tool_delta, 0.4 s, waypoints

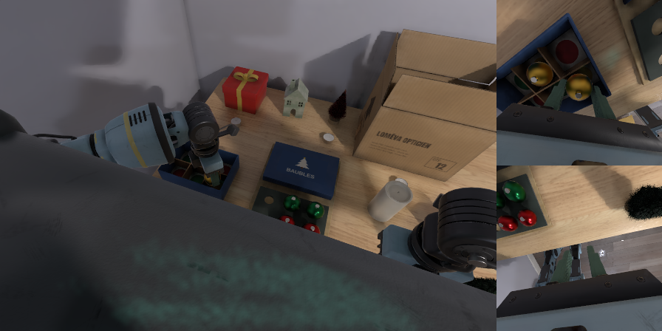R 266 481 105, 0 100 0, 94 -1 -35, 30. L -105 591 389, 0 100 0, 42 0 -91, 47. Base. Head 21 54. Camera 1430, 0 81 58, 100 0 0

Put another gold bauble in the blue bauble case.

R501499501501500500500 L500501513500500501498 B500500500 E500500
